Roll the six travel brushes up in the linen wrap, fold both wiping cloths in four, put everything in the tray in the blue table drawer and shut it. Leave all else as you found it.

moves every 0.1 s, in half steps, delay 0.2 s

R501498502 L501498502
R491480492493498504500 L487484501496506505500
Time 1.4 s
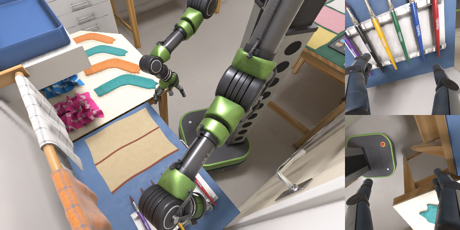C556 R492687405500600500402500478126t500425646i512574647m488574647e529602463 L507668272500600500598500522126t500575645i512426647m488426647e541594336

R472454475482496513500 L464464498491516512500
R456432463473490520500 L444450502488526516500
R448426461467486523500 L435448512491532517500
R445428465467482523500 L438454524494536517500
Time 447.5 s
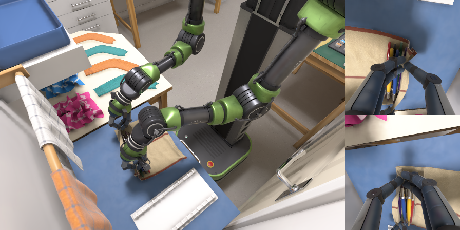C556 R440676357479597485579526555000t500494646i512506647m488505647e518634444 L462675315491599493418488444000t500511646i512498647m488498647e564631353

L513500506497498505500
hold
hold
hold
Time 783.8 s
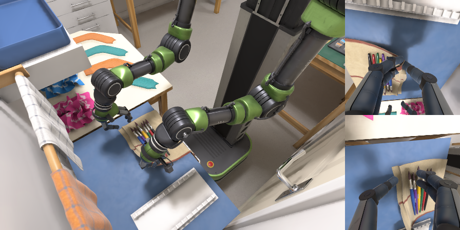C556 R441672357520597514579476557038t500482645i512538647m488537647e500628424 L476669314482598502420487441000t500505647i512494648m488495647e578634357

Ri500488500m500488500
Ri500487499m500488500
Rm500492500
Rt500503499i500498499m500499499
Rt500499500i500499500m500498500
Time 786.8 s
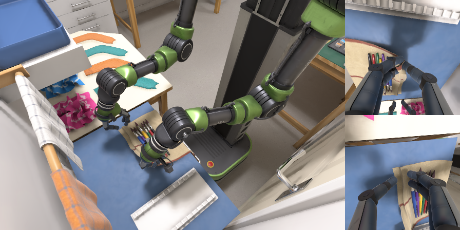C556 R441674358514599509580483558022t500480646i512518647m488519647e503629427 L476669314482598502420487441000t500505647i512494648m488495647e578634357

R504522508490500515500
R503522507493500510500
R502524504495500507500
R502524501
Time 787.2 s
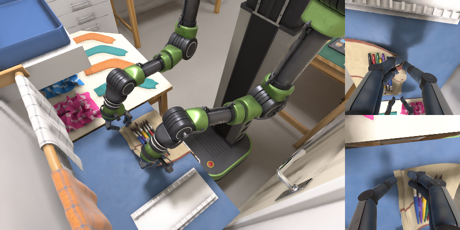C556 R441678359505600503581495558022t500480646i512518647m488519647e508631433 L476669314482598502420487441000t500505647i512494648m488495647e578634357

R502522501
R502516501
R502512501
hold
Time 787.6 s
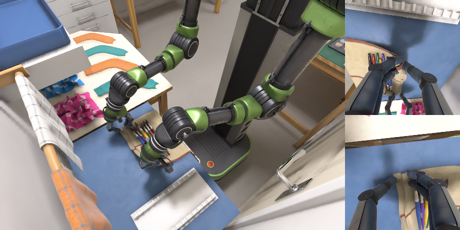C556 R441682359503600501581497558022t500480646i512518647m488519647e509632435 L476669314482598502420487441000t500505647i512494648m488495647e578634356

hold
hold
Rt500505500i500494500m500494500
hold
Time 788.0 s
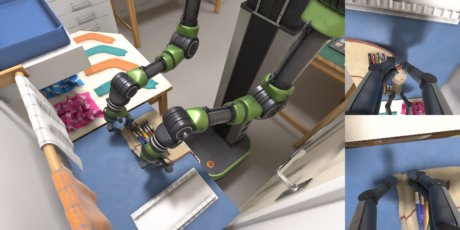C556 R441683359502600501581497558021t500481645i512518647m488519647e510632435 L476669314482598502420487441000t500505647i512494648m488495647e578634356

Rm500494499
Rt500504500i500494499m500494499
Rt500504501i500494500m500494500
Rt500504500
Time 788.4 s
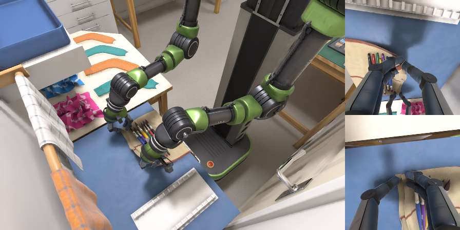C556 R441683359502600501581497558010t500486645i512513647m488513647e510632435 L476669314482598502420487441000t500505647i512494648m488495647e578634356

Rt500504500i500495500m500495500
Rt500505500i500494500m500494500
Ri500494500m500494500
Rt500505500i500494499m500494499
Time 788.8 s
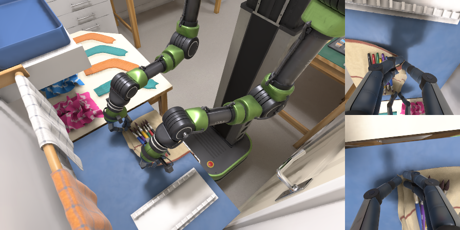C556 R441683359503600501581497558000t500490645i512508647m488508647e510632435 L476669314482598502420487441000t500505647i512494648m488495647e578634356

Rt500505500i500494499m500494499
Rt500503499i500496499m500497499
Rt500508496i500492497m500492497
Rt500513493i500488494m500488494
Rt500515493i500487494m500487494
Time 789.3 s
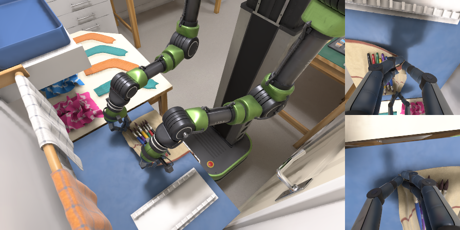C556 R441683359503600501581497558000t500493646i512504647m488504647e509632435 L476669314482598502420487441000t500505647i512494648m488495647e578634356

Rm500487494
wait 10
L500500500
R500500503499500502500 L498504499498500499500
R500498500497500505500 L496506499497500498500
R498494499495500507500 L494510498495500497500
R498490499495500507500 L494510498494500498500
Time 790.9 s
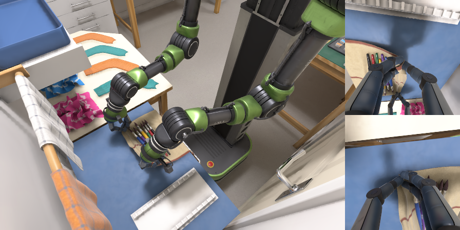C556 R441683359502600501581498558000t500494646i512504647m488504647e510632435 L476670314483598502420487441000t500505647i512494648m488495647e578634356

R497486498494500508500 L492512497494500498500
R497486498494500508500 L491512499495500497500
R498486496494500508500 L491512499493500495500
R498488496494500508500 L491512499493500495500
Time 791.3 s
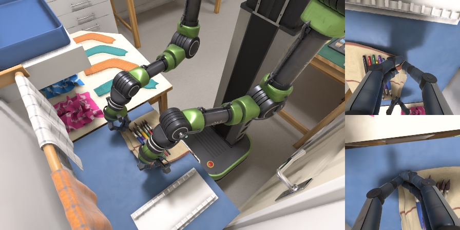C556 R440681358497600497581504558000t500494646i512504647m488504647e511633437 L474672313485599498420487441000t500505647i512494648m488495647e576633356

R498488496496500509500 L492514497493500495500
R498488499496500509500 L492512497495500497500
R498488499494500508500 L495512497494500498500
R498490499495500507500 L494508498496500499500
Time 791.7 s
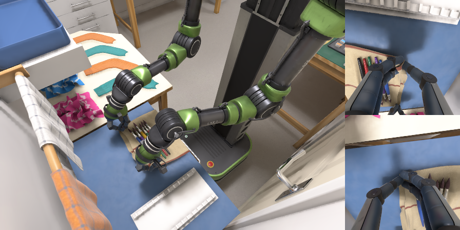C556 R439679358492600494581510558000t500494646i512504647m488504647e512633438 L472674312488599495420487442000t500505647i512494648m488495647e574633356

R500494500497500505500 L496506499
R500496500 L498502499498500499500
hold
L502500501
